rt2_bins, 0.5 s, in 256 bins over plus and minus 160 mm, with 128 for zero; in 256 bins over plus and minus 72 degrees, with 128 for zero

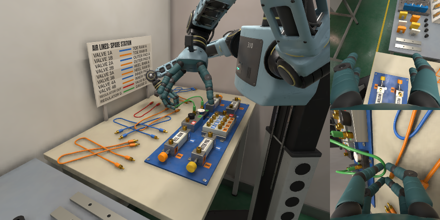R 345 -373 44, -62 36 -70, 63 -30 -72, 1, tips 18 -9 132, 19 8 132, -19 4 132, -19 -5 132. L 346 201 314, 22 60 -77, 94 -35 0, 112, tips 19 66 131, 19 -66 131, -19 -66 131, -19 66 131. Base. Camera 398 711 495, 1 -92 -40, -100 0 -2

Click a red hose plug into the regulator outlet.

0 157 107 152 119 113 129 183 128 95 141 128 168 149 128 167 150 128 89 149 128 128 128 128 128 128 0 128 128 128 128 128 128 128 128 128 128 128 128 128 128 128
